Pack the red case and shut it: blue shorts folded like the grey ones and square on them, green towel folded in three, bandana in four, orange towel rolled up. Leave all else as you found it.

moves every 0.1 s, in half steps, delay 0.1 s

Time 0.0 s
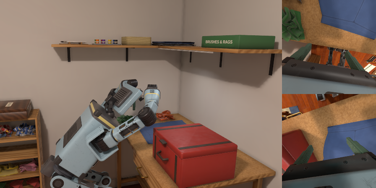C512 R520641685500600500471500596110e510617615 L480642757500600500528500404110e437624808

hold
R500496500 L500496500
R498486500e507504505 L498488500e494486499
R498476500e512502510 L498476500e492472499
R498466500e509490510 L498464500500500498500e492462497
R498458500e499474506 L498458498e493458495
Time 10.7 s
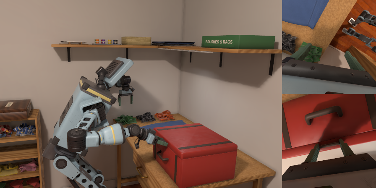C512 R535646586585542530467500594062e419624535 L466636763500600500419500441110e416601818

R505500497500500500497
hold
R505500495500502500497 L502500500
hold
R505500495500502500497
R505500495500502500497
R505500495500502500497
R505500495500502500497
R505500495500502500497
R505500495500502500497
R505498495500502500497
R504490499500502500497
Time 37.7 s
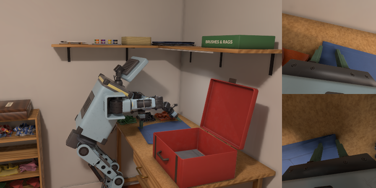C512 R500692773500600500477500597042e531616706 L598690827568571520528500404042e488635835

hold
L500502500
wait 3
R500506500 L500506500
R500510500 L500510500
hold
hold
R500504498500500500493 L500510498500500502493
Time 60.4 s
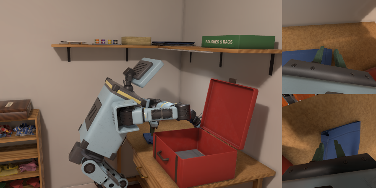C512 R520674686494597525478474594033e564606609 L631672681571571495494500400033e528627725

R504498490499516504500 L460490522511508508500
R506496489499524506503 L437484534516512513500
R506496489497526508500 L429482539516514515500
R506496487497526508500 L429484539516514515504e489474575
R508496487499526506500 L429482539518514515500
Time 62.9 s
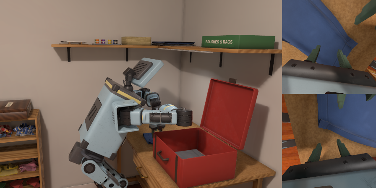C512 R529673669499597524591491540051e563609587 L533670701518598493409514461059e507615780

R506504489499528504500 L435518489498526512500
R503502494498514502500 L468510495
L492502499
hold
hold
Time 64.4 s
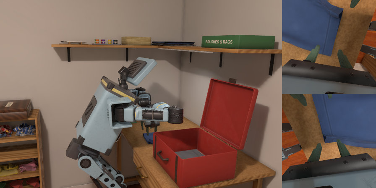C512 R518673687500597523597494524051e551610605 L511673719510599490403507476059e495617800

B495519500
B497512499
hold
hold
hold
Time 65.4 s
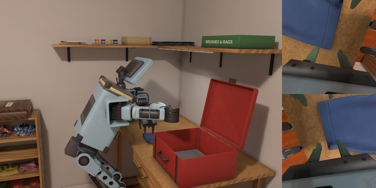C512 R515677692500597524597494524051e548613610 L509677724510599490403507476059e493619805

R501542504504498501500 L511542498
R499542504504498501500 L509542497
R499540504 L509540495498498500500
R500534502502500500500 L505532497
R500526502e500510500 L500526500
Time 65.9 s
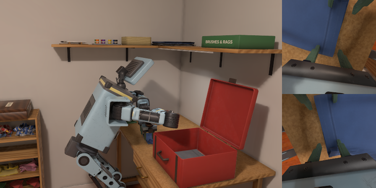C512 R515688693499596526597494525051e547621610 L511688723510599488403507475059e492627804

R500524500 L500522500
R500522500 L500520500
R500514498 L500512500
L500504500
hold
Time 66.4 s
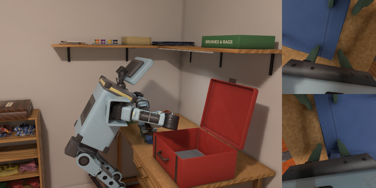C512 R515692693500596527597493525050e547623610 L511692723511599489403507475059e491629804

hold
R502504500500500500497 L502502500500500498495
R504504501500500500492 L506502501500500498489
R506504501 L506502501
R504504501498500500495 L506502501500500498494
R506504501 L506504501
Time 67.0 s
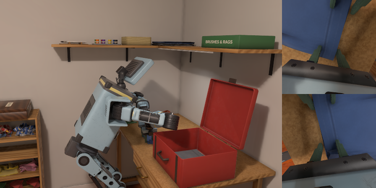C512 R516692694501596527596492525038e547623610 L512692723512599489404509475043e491629804

R504504501500502500493 L506504501500500500493
R506504501 L508504501
R504504501500500500495 L506504501500500498495
R506504501500500498500 L508504503
R506506501500500498493 L506504503500502498493
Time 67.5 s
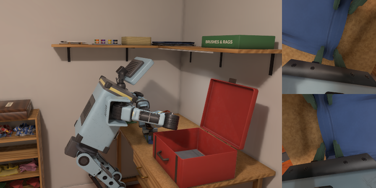C512 R517692694502596528597491525027e547623610 L514692723514598489404511475031e491629804

R506504499 L508504501
R504506499500500500494 L506504501502500500493
R506506499 L508504501
R504506499498500502493 L506504503500500500493
R504506501498500500500 L506504503
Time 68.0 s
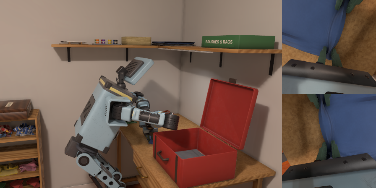C512 R519692694504596529596489524013e547622610 L515692724515598490404512476013e492628804

R504506499498500500493 L508506503500498500495e502494498
R504508499500500502494
R504510499500500502495 L510506504
R506508499498500500494 L511506504
R506508499498500500495 L513504504502500498500
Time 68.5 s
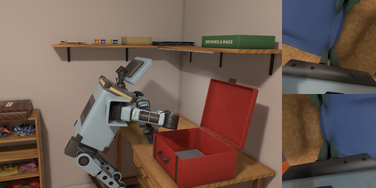C512 R519691695504596529596488525010e547622610 L516692724515598489404512476008e492627804

R506510499
hold
hold
hold
hold
R502496498498500502500 L502490502500500502500
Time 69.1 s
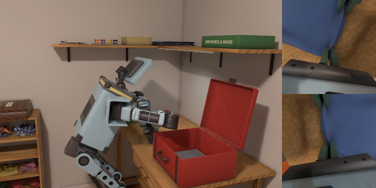C512 R520691695504596529596488525010e547622609 L517692724515598490404513476008e492627804

R498480498497500504500 L498472502
R494468497 L498460502500498502500
R492456497497500504500 L496456501
R492452497e502464500 L496454499500500502500
R494454499e502464498 L496456499
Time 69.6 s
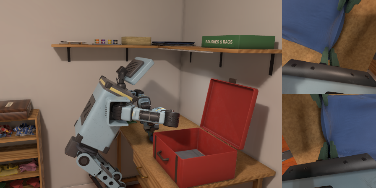C512 R519682694502596527597491524009e548616609 L516682724513599489404511475006e492622805

R496454499500500502500e500468498 L498454500500500502500
R496452499e501470494 L496454501
R496450499499500504500e499472496 L498452502500500502500
R496450499e496468499 L498450502499500504500
R498448502499500504500 L500450502499500504500
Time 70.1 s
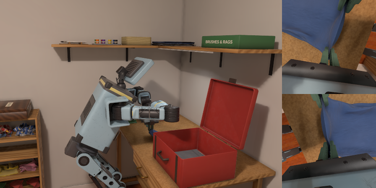C512 R518668694500596527597493524009e547607608 L515668724512599489403508475006e492614805

R500450502 L500452502499500504500
R500450500497498504500 L500450502499500504500
R498446502497498504500 L500446502
R498446502499500504500 L500448502500500502500
R498448502499500504500 L500450502499500504500
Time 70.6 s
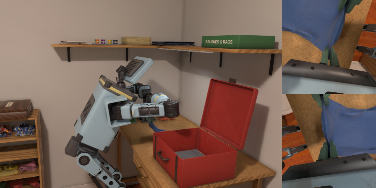C512 R518654695497596526597496525009e546600608 L515654724509599488403506475006e492606806

R498450500499500504500 L500450502499500504500
R498448500499500504500e492466499 L500448502499500504500
R500448502499500504500 L500448502e498468498
R498448502497500504500 L500450502499500504500
R498446502497500504500 L500448502
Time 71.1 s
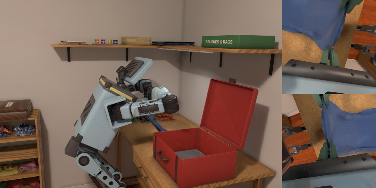C512 R518640695494597525597499525009e545592608 L515640725505599487403502475006e491599805

R500452502499500504500 L500454502499500504500
R500470500 L500472502
hold
L500498500
hold
L500500500
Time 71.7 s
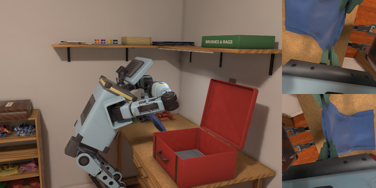C512 R518633696493597525597501524009e544589609 L515633725504599486403500475006e491596804

hold
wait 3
R498490500e504504503 L500490500e502502498
R498476500e505504507 L500476500500500498500e505500495
R500464500500500498500e503496507 L500464502e503492492
R500454498e501490508 L498456500e504486490
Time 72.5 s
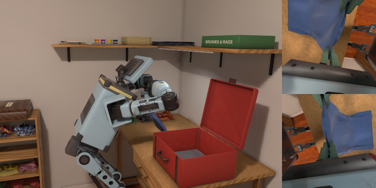C512 R518629696494597525597500524009e545589610 L515629725505599486403501475006e492595804

R498446498e499480506 L498448500500500498500e502476488
R498452500e495474503 L500454500e497472491
R498456500500498500500e493470503 L500456502e493468495
R500456500500498498500e492468501 L500456502e491466494
R500456500e490466500 L498456500502500498500e491464492
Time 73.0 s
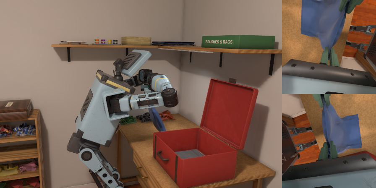C512 R518615696495597525597499525009e543582611 L515615725506599486403502475006e491587802

R498458498e488464498 L498458500e489462492
R498462498e486466498 L500462500e487464496
R498462500e484468497 L500464500e485466495
R498460500e482466497 L498462500e481466493
R500458498e479464494 L500460500e477464492
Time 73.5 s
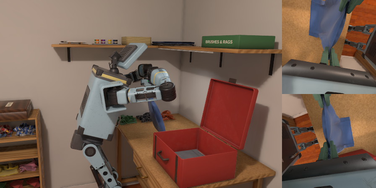C512 R517604695495597525597499525009e539573610 L514604725506599487403503475006e487577800

R500462498e474468496 L500462500e475468490
R500466500e470470495 L500468500e471472489
R500476500500500502500e466474494 L502478502500500502500e467476488
R502492500499500504500e478496498 L504496503499500504500e480496488
R504504501499500504500e493512503 L504506501499500504500e495514493
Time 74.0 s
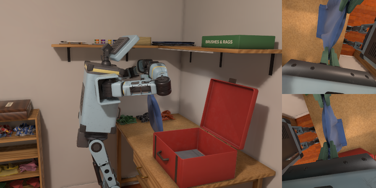C512 R518596696494597525597500525009e532566609 L515596725505599487403502476006e480570796

R504508499 L502508500
hold
hold
hold
hold
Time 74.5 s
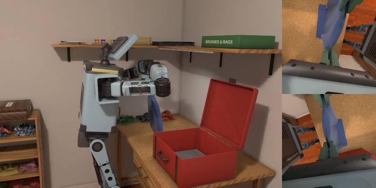C512 R518597695493597525597501525009e532568609 L515597725504599487403500476006e480572796

R500498500
hold
hold
hold
hold
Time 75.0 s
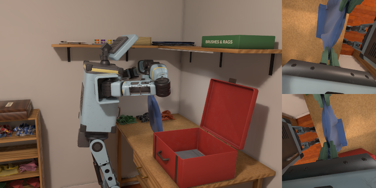C512 R518597696493597525597501525009e532568609 L515597725504599487403501476006e481572796

hold
hold
hold
hold
hold
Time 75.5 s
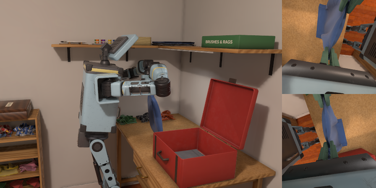C512 R518597696493597525597501525009e532568609 L515597725504599487403501476006e480572796

hold
hold
hold
hold
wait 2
R512482502501500492500 L511484504501500492500e497476504
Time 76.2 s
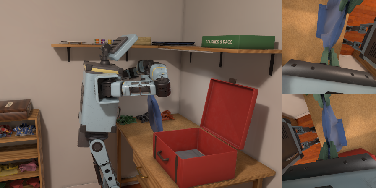C512 R518597696493597525597501525009e532568609 L515597725504599487403501476006e480572796

R525466506503500484500 L525466508505500485500e493454505
R529458507503500482500 L531458509505500483500e494454501
R528458505505500483500 L529460509505500483500
R530462505505500483500 L529464509505500483500
R530460505505502483500 L529458509505498481500
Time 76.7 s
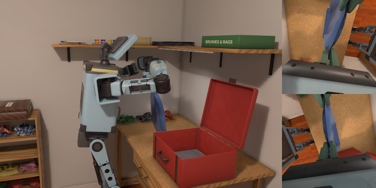C512 R525588697506596529596486525009e532561610 L522588727517598490404515476006e479562796

R525452506506500479500 L527454509506500479500
R521446506506500477500 L523448508506500477500
R522444504506500477500 L521446508508500477500
R522444504506500477500 L521446506508500477500
R522444504506500477500 L521446506506500477500
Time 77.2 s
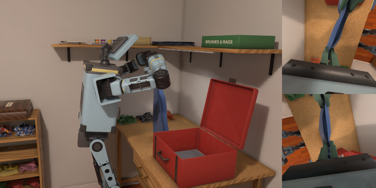C512 R532575699525591534591467523008e530554611 L528575729537593496409535477007e479555795

R521444506506500477500 L521444508506498475500
R521444506506500475500 L521444510508498475500
R519444505506500475500 L519446507508500477500
R516444503508500477500 L517448505506500479500
R514448502505500481500 L513450504505500481500
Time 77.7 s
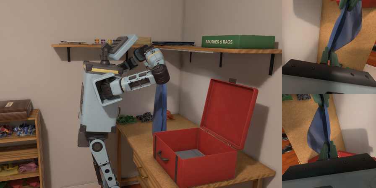C512 R537560701544581539582446521008e528547611 L534560731556583502419555480007e477548794

R512450502505500481500 L511452504507500481500
R510450502506500479500 L511450504508500479500e488472498
R510448502506500479500 L510450504505500481500
R510448502505500481500 L510450504505498481500
R510450502505500481500 L511452504505498481500
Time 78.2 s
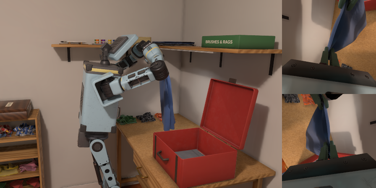C512 R540546702558569543570431518008e526541611 L537546732570571506431570483007e475541793

R510448502508500479500 L511450504505500481500
R510448502508500479500 L510450504505500481500
R510452502505500481500 L508452503505500481500
R506468501 L506472503504500489500
R502488500501500496500
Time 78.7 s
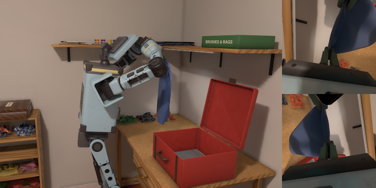C512 R543533703568556547557419514008e524537611 L540533732582557509444582487007e473537792

hold
L500500500
hold
hold
hold
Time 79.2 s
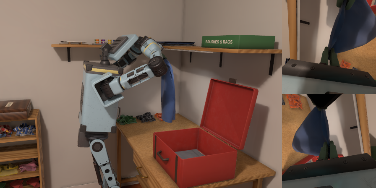C512 R543533703569556547557419514008e524537611 L540533732582557509444582487007e473537792

hold
hold
hold
hold
hold
